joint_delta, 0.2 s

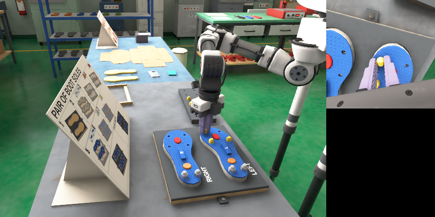R joints 32 102 -86 118 -77 88 137, 613 199 52, 0 -1 -100, -77 -63 1, 14. Torso joints 575. Base. Camera 743 902 510, 2 -88 -48, -100 -3 2

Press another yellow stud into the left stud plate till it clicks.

R499494489500488493499486 B500500500
